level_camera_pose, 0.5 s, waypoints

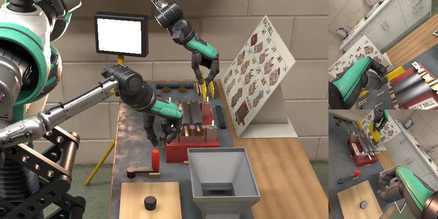R -7 656 1029, 0 100 0, 80 0 60, 18, tips 15 31 124, 23 63 125, 6 64 125, -10 40 66, -21 39 60. L 118 648 1338, -1 100 0, -100 -1 -4, 0, tips 15 -40 124, 24 -54 126, 6 -55 125, -10 -43 56, -22 -42 51. Base. Camera 858, 0 49 87, 100 0 0
R498664507500600500580500560018t500500500i500500500m500500500r500500500l500500500 L529662585499600500400499496000t500500500i500500500m500500500r500500500l500500500 B500500500

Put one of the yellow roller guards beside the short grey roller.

Rt500501500l499500500 L529672575499600500400499496000t501485494i497509497m500507497r500501500
